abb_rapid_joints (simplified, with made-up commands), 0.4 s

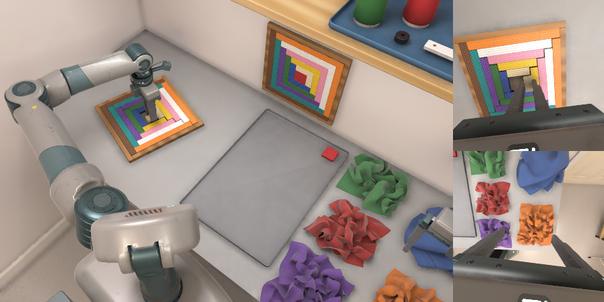R joints 109 58 -86 112 -73 104 -124, 519 -333 282, 0 0 -100, 0 -100 0, 128. L joints 73 85 -80 95 88 -83 -1, 476 634 48, 0 -1 -100, -20 -98 1, 21. Torso joints 629. Camera -31 -240 1172, 42 41 -81, 70 -72 -1
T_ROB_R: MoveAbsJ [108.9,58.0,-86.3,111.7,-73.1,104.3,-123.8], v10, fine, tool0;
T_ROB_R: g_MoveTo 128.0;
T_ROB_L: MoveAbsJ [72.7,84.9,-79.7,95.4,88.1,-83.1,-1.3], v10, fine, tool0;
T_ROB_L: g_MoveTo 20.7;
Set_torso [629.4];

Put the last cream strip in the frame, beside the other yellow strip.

T_ROB_L: MoveAbsJ [72.4,84.9,-79.9,94.9,87.9,-82.8,-2.0], v20, fine, tool0;
T_ROB_L: g_MoveTo 0.0;
